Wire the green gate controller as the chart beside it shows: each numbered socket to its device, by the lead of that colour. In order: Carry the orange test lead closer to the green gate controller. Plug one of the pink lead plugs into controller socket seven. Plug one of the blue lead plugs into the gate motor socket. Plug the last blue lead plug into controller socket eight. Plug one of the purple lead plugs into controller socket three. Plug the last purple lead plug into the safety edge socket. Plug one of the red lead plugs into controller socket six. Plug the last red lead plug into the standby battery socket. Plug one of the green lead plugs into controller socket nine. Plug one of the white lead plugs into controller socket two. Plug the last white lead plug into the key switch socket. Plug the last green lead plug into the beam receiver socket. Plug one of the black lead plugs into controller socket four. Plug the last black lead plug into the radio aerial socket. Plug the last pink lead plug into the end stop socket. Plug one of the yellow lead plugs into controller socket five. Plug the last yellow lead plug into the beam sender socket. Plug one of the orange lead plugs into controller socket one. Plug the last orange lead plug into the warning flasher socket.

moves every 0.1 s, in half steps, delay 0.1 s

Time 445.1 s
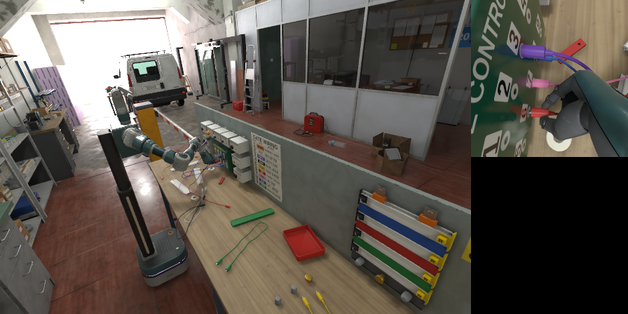C526 R440702655538573556531547417001t514535624i520558626m507545562r490543556l478542551e400655570

hold
R499494506498504502500t504521492i500476490
R499494508495508507500t505523491i501474488
R500492510496510509500t504524491i501473488
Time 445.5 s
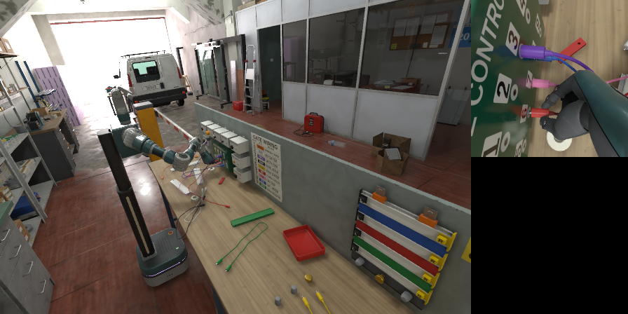C526 R440702655538573556529548417001t513535624i519558626m507545562r490543556l478542551e400655570

R502494510496510509500
R502496510t506524490
R503496508
R505496507
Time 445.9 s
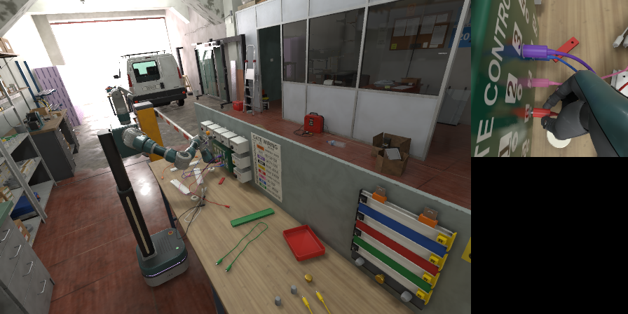C526 R440702656537578551521546414001t511536624i517559627m507545562r490543556l478542551e401655575

R508496509
hold
Rt507521492
hold
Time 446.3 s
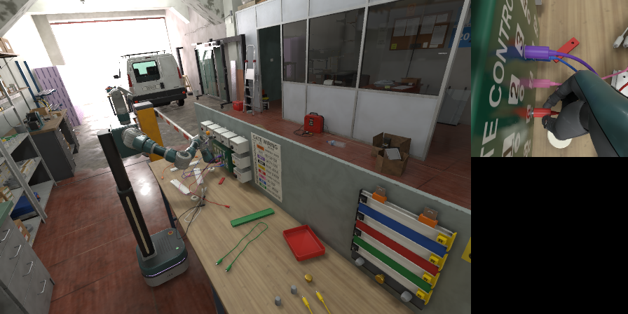C526 R441701656537578551521546414000t511538623i517560627m507545562r490543556l478542551e401654575

hold
R506496511497504505500
R508494513496506509500
R506496513497506507500
hold
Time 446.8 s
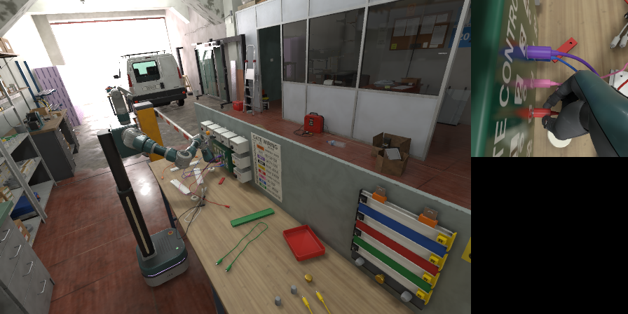C526 R441701656535580548517545412000t511537623i517560627m507545562r490543556l478542551e402654578

hold
R501498508t506516494i502478491
R499498506t502506499i500492498
Rt501500500i501500500
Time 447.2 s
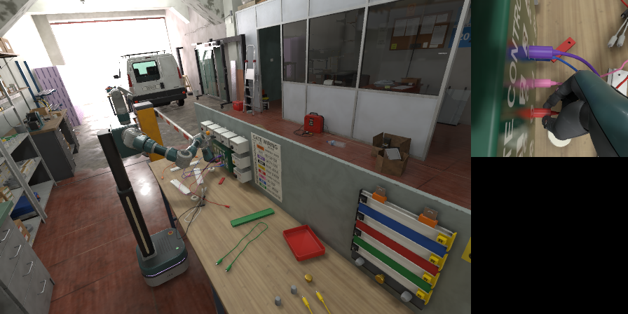C526 R441701657535581547515545412000t510537623i515560627m507545562r490543556l478542551e402654579

R497496505t501499500i502501500
R494484503t501498500i501501500
R489468498t501497500i501501500
R478454490t501494500i500504499m500500502r500499501l500499501e511470484
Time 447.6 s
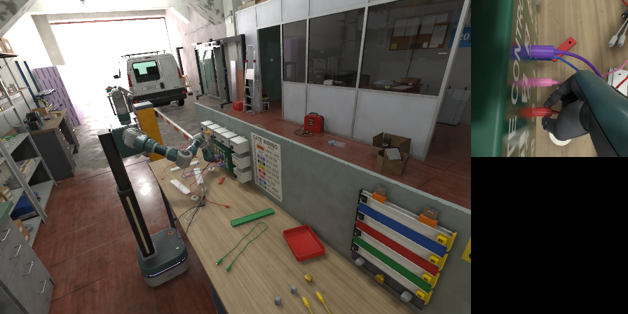C526 R441700657535581547515545412003t511536623i517564627m507545562r490543556l478542551e402654579

R465450484t502491501i499505498m500499506r500497503l500500503e512464477
R457454477t503493500i498504498m500498507r500498506l500499504e508468474
R455460476t503496500i499501499m500499507r500499504l501497504e507464472
R464468480t502499500i499499500m499500506r500500503l501498505e506468477
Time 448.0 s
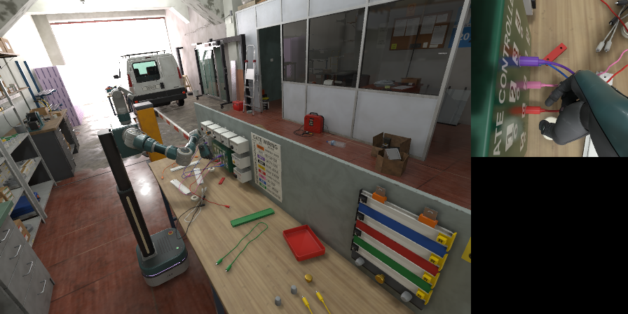C526 R436691654536580548516545412013t513528624i516569626m507544568r490540559l478541554e404648575

R473476487m499501503r500500502e505474485
R485488495m500500502r500500502e503486493
R494494499i500499500r500500502l500500502e501492496
Rm500500501r500500502
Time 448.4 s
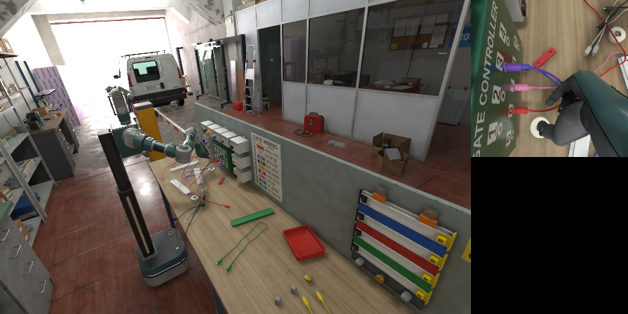C526 R430686651536580548515545412014t514527624i515568626m506543573r490540563l478539558e405642571

Rr500500502
R497498496t501498501i500501500r500500502l501500500
R498486476m500500501
R501470451502500498500
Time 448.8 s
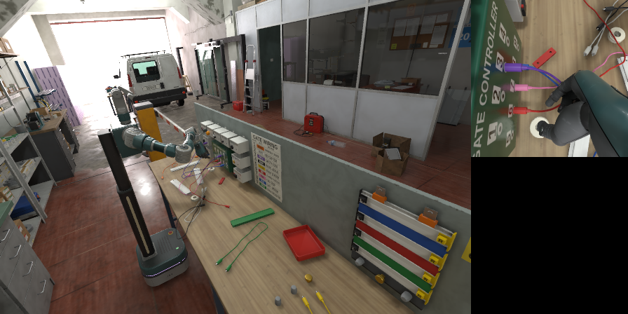C526 R430686650535580548515545412014t515526624i515568626m506543574r490540566l478539560e405642571

R506452422504502497500
R509444403504502497500
R511446390502506498500
R512456386501508496500
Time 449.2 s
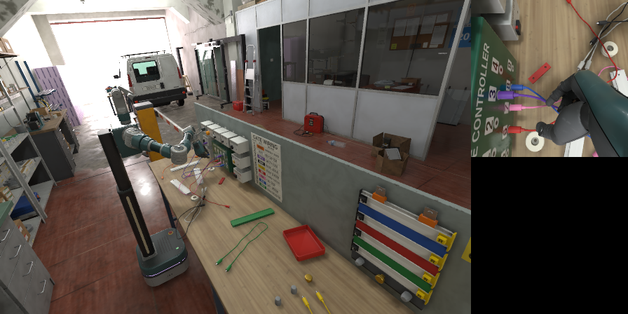C526 R432677635537579549515547413016t515525625i515569626m506543574r490540566l479539560e402636555

R514472386499512496500
R516488383495518495500
R518512387491524496500
R521534393489528496500
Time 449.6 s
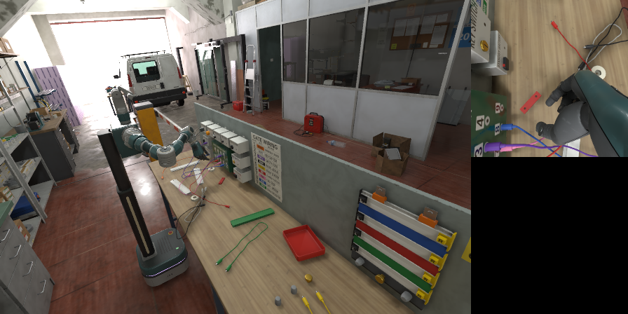C526 R436671611543578545509546412016t515525625i515569626m506543574r490540566l479539560e390628535

R523556402485532497500
R524570408483534497500
R525578414482536499500
R526580418480536500500
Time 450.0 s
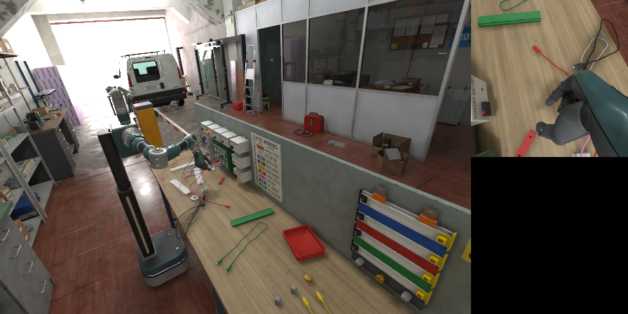C526 R441681589553580527490537408016t515525625i515569626m506543574r490540566l479539560e384626528

R526578420478536500500
R528576416476538500500
R531568411476536502500
R532558407476534502500
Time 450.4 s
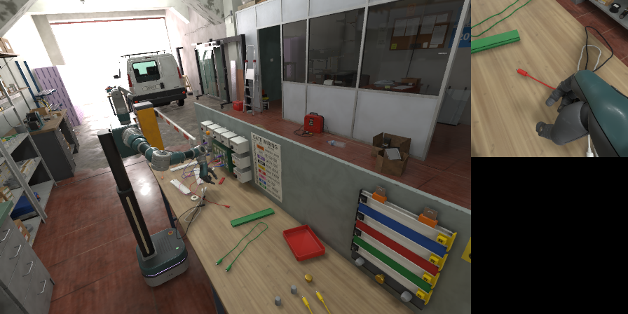C526 R448698570557582500465523409016t515525625i515569626m506543574r490540566l479539560e386631531

R530542407476532504500e516520523
R525530414478526504500e516514522
R519516434484520503500
R512510453490512502500
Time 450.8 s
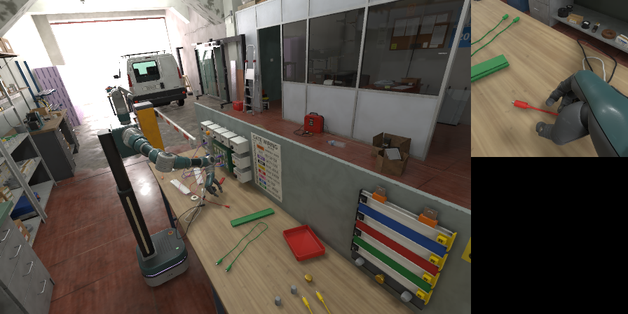C526 R455708550551582474445507417016t515525625i515569626m506543574r490540566l479539560e389636536

R504502479496506499500
R499500494498502498500
hold
hold
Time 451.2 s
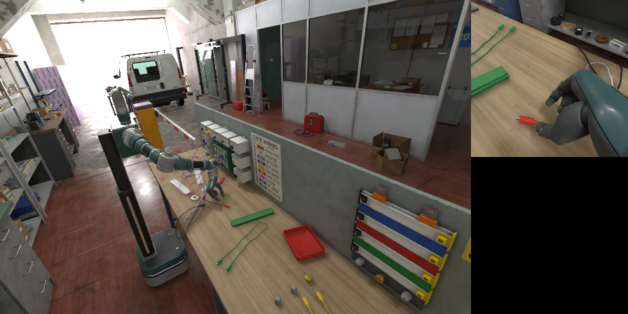C526 R457710543549581467440503420016t515525625i515569626m506543574r490540566l479539560e389637537

R516518489500492500500t500502500i500498500
R533540480500484500500
R535554478500484500500i500498500
R524554486500488500500
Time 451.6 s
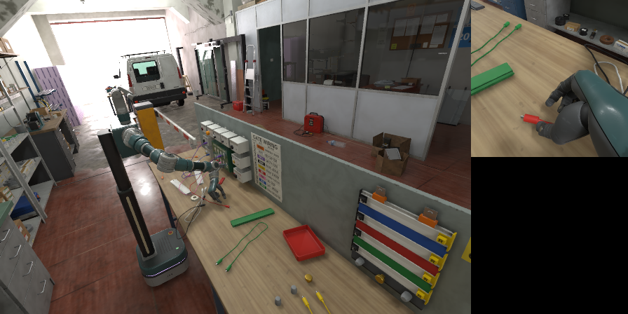C526 R460714541551581469444503417014t515526625i515568626m506543574r490540566l479539560e390639538

R511534492
hold
R496498501
hold
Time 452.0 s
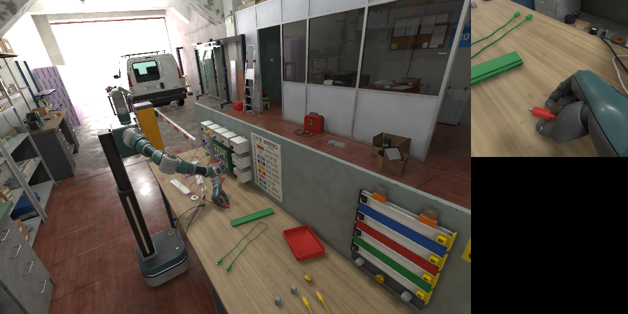C526 R464722539552581472449503414013t515527625i515567626m506543574r490540566l479539560e391642541

hold
R498500500
R498502500
hold
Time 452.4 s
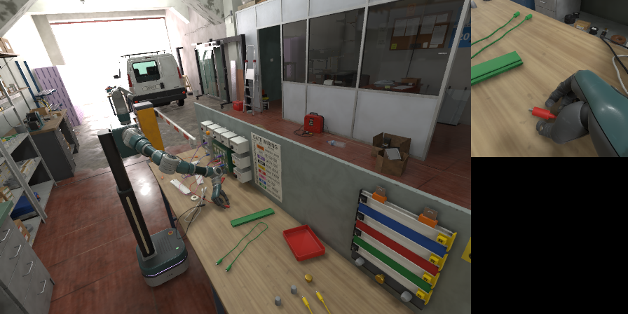C526 R464722539552581472449503414013t515527625i515567626m506543574r490540566l479539560e391642541

R496502501
hold
R498502502
R498502502
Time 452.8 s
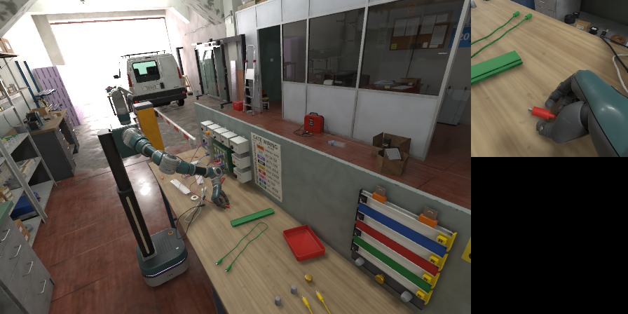C526 R464722539552581472449503414013t515527625i516567626m506543574r490540566l479539560e391642541

R498504502t500504500i500496500
Rt500507500i500494500
R498502502
Rt499507499i500493499
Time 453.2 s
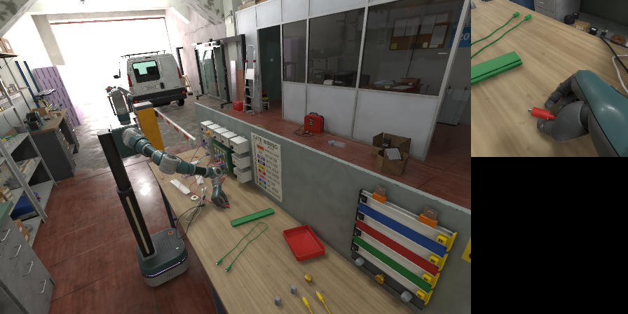C526 R464722539552580471449503414007t515531625i516564626m506543574r490540566l479539560e391643541

Rt499507499i500493499
Ri500493500
Rt500504499i500495499r500500499
R499500504t501508497i501491496m500500497r500501498l500500498
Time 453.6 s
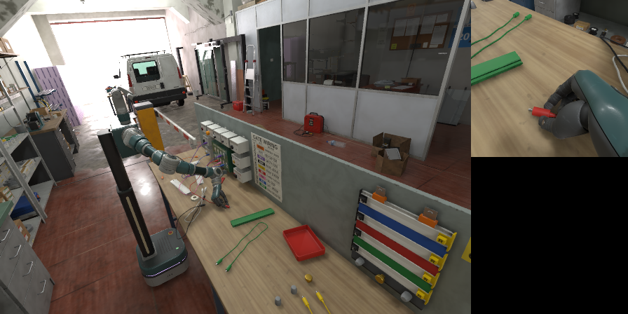C526 R464722539552580471449503414002t515535625i515561627m506543574r490540566l479539560e391643541

Rt501512496i502488495r500500497
Rm500500497r500500497l501500497
R496500503t501510497i502490497m500500497r500500497
Rt501511496i502489496m500500497r500500497l501501497
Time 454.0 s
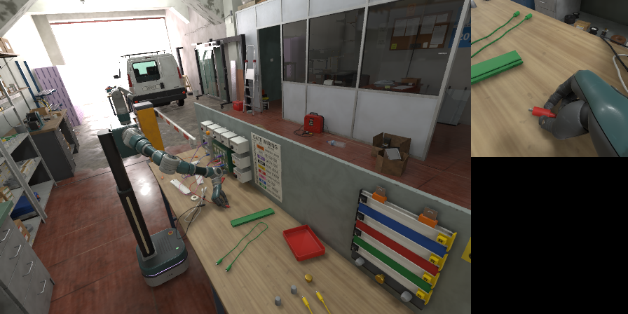C526 R464723539552581472449503414001t515535624i516560625m506543571r490540563l479539557e391643541

Rm500500497r500500497
R498494500t501513495i502487495m500500497r500500497l500500498
R496470501t501517494i502483494m500500497r500501497l500500498
R496438503t501515495i502485495m500500497l500500498
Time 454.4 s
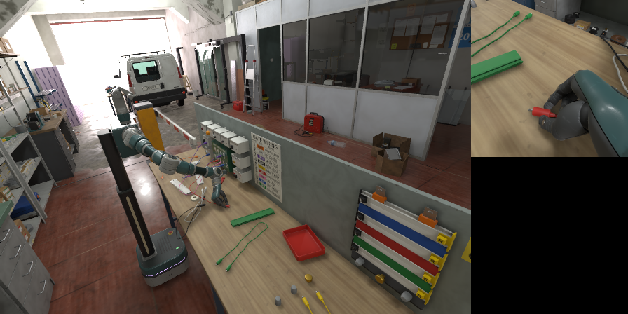C526 R464722539552581472449503414001t515536624i516560625m507544567r490540559l479540554e391642541

R498406500t501509497i501490497m500500497r500501498l500501498
R506384499500500498500t501507498i501492498r500501498
R521378490497498494500t502509497i502490497m500501498l500501499
R537382481496496491500t502512496i502488496r500501499l500501499
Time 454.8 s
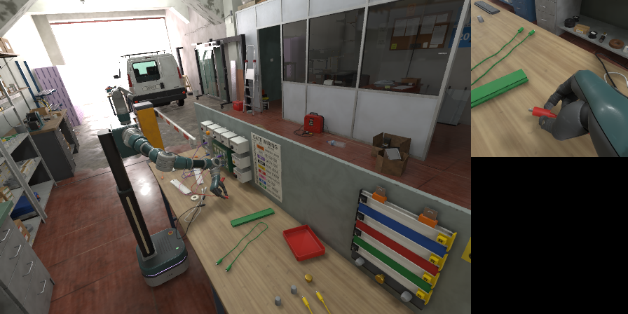C526 R465702539553580472449504414001t515535624i516560626m507544564r490541557l478541552e389635536

R550388473494494489500t501514496i502486495m500501499r499501499
R555392468494494489500t501515495i502485494r499502499
R557394467494494487500t502517494i503483494
R559394467494496487500t502515495i503485495
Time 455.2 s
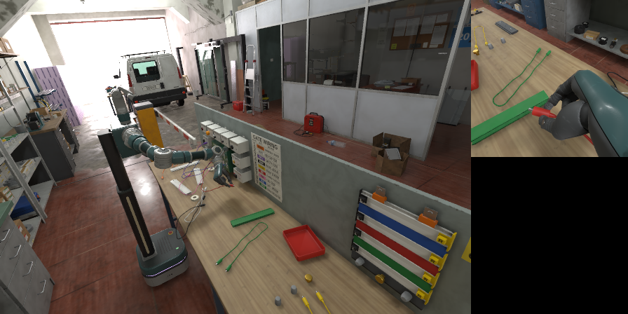C526 R476679533559575472453504412001t515535624i516559625m507545563r490543556l478542551e388628533

R559394467492494487500t501513495i502487495
R559404469494492487500t501515495i502485495
R552452472497488492500t501517494i502483494
R543510478500484502500t502518493i503483493
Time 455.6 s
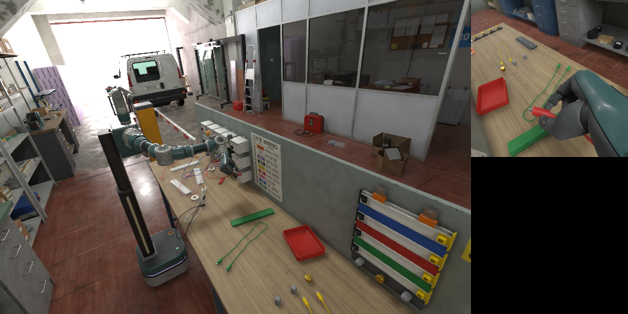C526 R490659526567569472457504410001t515535624i516559625m507545563r490543556l478542551e390625535

R523568490502484510500
R501606504505484515500
R484622513507484517500
R475618519507482517500
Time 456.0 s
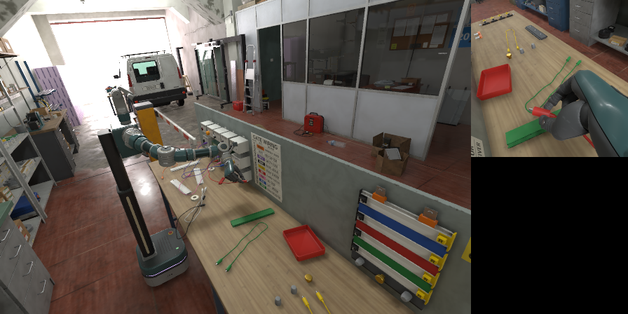C526 R494675525563575481468503405001t515536624i516559625m507545563r490543556l478542551e392628537

R458598536508472513500
R440572553510460510500
R422542565511454506500
R414520574511450504500
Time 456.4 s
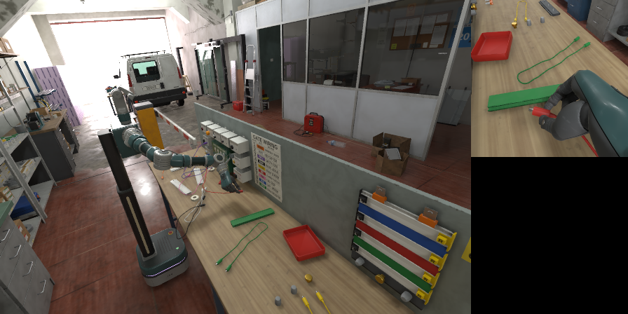C526 R485694534559581499490507401001t515536624i516559625m507545563r490543556l478542551e387630532

R411508583513448502500
R414506585513448502500
R418508588513448502500
R431512592511448502500
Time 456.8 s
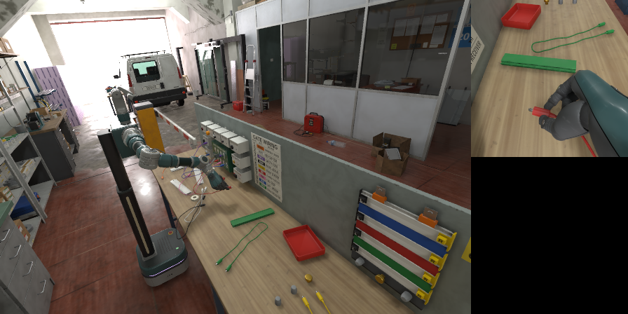C526 R467696552553581526525515404001t515536624i516559625m507545563r490543556l478542551e375622521

R467520589509460503500
R507528582506474501500t501515495i502485495
R528526564t501509497i502491497
R530518541502496500500t500507498i501492498
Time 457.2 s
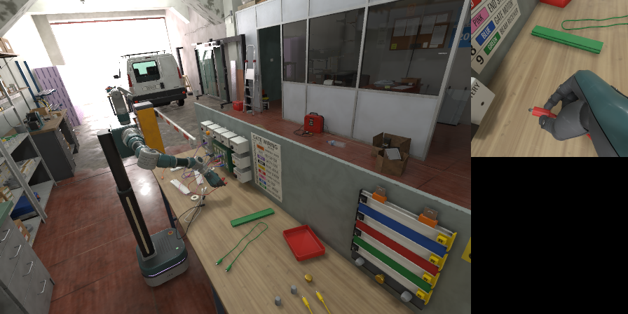C526 R462701570543579543548520415001t515536624i516560625m507545563r490543556l478542551e374621520

R516506520t501507498
R503500506
hold
hold
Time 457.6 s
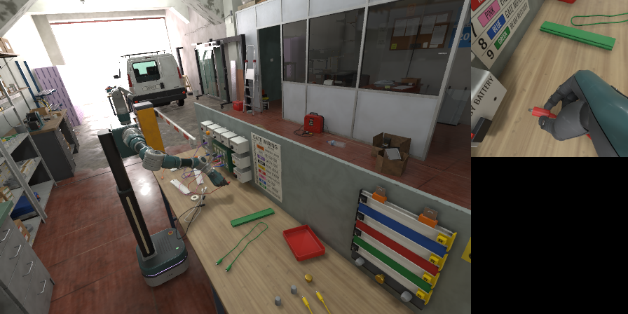C526 R466703573543579544549520415002t515535624i516560626m507545563r490543556l478542551e378625523

R512498510498504502500t501509498i502491497
R530500521499508504500t501510497i502490496e529516525
R548500532497510505500t501511497i502489496
R555498535495512505500
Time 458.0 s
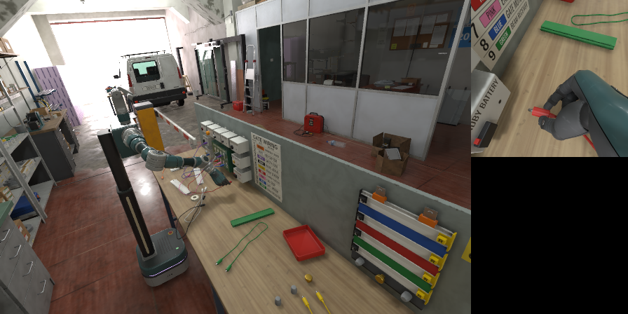C526 R470704576543580542545521413002t515535624i516559625m507545563r490543556l478542551e381627526

R546498532i501490497
R532498523498504502500
R516496509500502500500
hold
